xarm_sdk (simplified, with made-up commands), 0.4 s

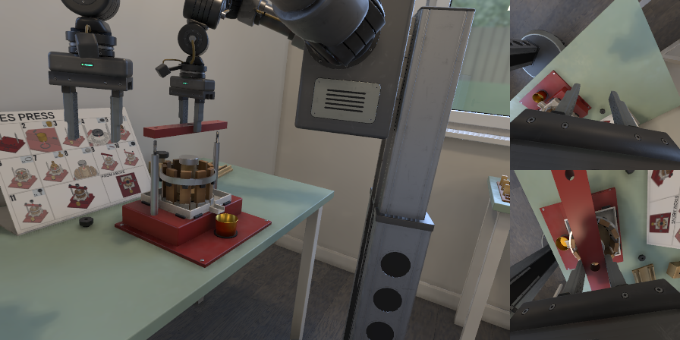R 419 26 1028, 0 0 -100, 96 -29 0, 36. L 430 370 1056, 0 0 -100, 93 37 0, 54. Base. Camera 47 845 1174, 22 -94 -27, -96 -25 9
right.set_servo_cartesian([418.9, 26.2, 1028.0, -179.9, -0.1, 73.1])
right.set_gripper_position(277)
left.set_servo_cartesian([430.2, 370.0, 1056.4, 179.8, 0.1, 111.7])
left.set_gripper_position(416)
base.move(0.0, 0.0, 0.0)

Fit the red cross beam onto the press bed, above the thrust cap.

right.set_servo_cartesian([417.7, 29.0, 1023.4, -180.6, 0.0, 73.1])
right.set_gripper_position(7)
left.set_servo_cartesian([429.7, 369.9, 1056.6, 179.8, 0.1, 111.7])
